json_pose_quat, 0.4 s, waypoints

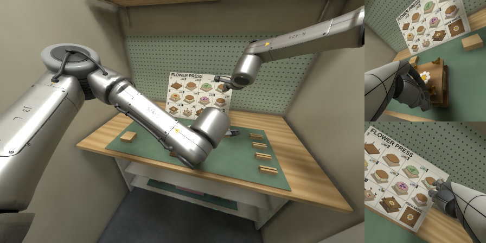R 731 -210 187, 22 5 -97, 94 -26 20, 37, tips 31 105 101, 28 155 104, 5 162 115, -19 156 106. L 496 -44 82, 5 1 -100, -96 -29 -5, 0, tips 19 -46 122, 20 -60 124, 7 -48 68, -11 -46 61. Base. Head 1 34. Camera 141 1 455, 83 1 -56, 1 -100 0
{"right": {"position": [0.731, -0.210, 0.187], "rotation": [0.047, 0.788, 0.606, 0.101], "gripper": 0.037, "thumb": [0.031, 0.105, 0.101], "index": [0.028, 0.155, 0.104], "middle": [0.005, 0.162, 0.115], "ring": [-0.019, 0.156, 0.106]}, "left": {"position": [0.496, -0.044, 0.082], "rotation": [0.019, -0.804, 0.594, -0.014], "gripper": 0.000, "thumb": [0.019, -0.046, 0.122], "index": [0.020, -0.060, 0.124], "middle": [0.007, -0.048, 0.068], "ring": [-0.011, -0.046, 0.061]}, "base": [0.000, 0.000, 0.000], "head": [0.013, 0.591]}

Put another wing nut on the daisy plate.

{"right": {"gripper": 0.038, "thumb": [0.030, 0.105, 0.101], "index": [0.029, 0.155, 0.104], "middle": [0.005, 0.165, 0.110]}, "left": {"position": [0.496, -0.044, 0.072], "thumb": [0.020, -0.054, 0.119], "index": [0.021, -0.051, 0.119]}}
